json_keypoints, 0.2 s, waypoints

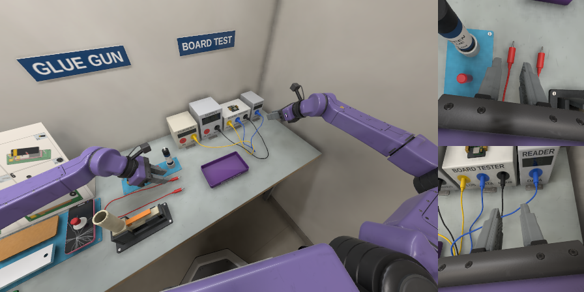R 623 -392 918, 69 32 -64, 42 -91 1, 30. L 460 126 831, 11 -58 -81, -98 -19 0, 30. Base. Head -13 48. Camera 127 -18 1333, 65 -15 -74, -23 -97 0
{"right": {"points": [539.9, -430.3, 995.3, 612.8, -369.5, 917.8, 633.8, -414.4, 918.1]}, "left": {"points": [446.0, 195.4, 927.8, 435.1, 121.4, 830.7, 484.1, 130.8, 830.8]}, "base": [0.0, 0.0, 0.000], "head": [-0.228, 0.839]}

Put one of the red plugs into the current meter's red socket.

{"right": {"points": [540.0, -430.1, 995.0, 612.9, -369.3, 917.6, 633.8, -414.2, 917.9]}, "left": {"points": [448.6, 177.0, 910.0, 438.3, 102.5, 813.3, 487.1, 112.5, 813.2]}, "base": [-0.1, 0.0, 0.000]}
